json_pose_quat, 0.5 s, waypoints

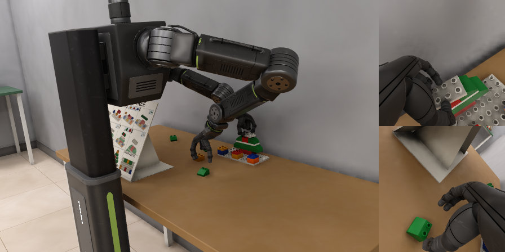R 272 -77 62, 0 0 -100, -13 99 0, 57, tips 13 4 104, 20 73 105, 6 74 106, -8 34 56, -18 33 50. L 522 -63 85, -6 -16 -99, -100 -2 7, 16, tips 13 -19 91, 16 -58 92, 5 -38 53, -9 -36 47, -18 -35 42. Base. Camera -491 -1044 506, 58 78 -25, 79 -61 -8
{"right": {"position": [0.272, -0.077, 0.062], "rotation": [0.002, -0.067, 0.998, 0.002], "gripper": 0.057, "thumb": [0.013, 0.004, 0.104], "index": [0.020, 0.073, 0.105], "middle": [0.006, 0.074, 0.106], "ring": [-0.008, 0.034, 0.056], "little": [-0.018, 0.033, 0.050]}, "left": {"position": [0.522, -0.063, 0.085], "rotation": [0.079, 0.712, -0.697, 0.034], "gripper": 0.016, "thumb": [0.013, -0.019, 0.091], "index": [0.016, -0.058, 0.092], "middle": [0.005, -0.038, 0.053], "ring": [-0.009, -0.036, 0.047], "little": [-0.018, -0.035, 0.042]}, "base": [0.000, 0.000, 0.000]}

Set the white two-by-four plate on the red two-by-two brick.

{"right": {"thumb": [0.013, 0.005, 0.104], "ring": [-0.008, 0.034, 0.055], "little": [-0.017, 0.033, 0.050]}, "left": {"position": [0.526, -0.060, 0.077], "rotation": [0.082, 0.712, -0.697, 0.035], "gripper": 0.001, "thumb": [0.013, -0.030, 0.086], "index": [0.017, -0.046, 0.086], "middle": [0.005, -0.037, 0.053], "little": [-0.018, -0.035, 0.043]}}
